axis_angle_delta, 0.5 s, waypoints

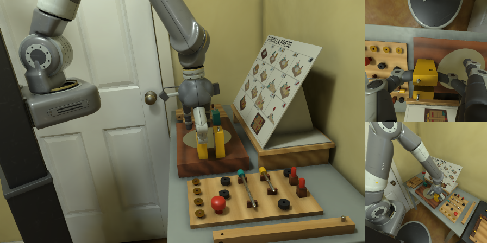R 356 -315 112, 1 -1 -100, 54 84 0, 43, tips 0 -36 159, 30 98 176, 0 30 159, -30 98 175. Base. Camera -100 -926 461, 51 78 -36, 81 -58 -11

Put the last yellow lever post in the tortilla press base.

position: -0.2 0.1 0.0; rotation: -0.37 -0.09 -0.93 0.3; gripper: 2.8; thumb: 0.0 1.8 -0.7; index: 0.0 0.0 0.0; middle: 0.0 -2.6 -1.2; ring: 0.0 0.0 0.0
base: 0.0 0.0 0.0
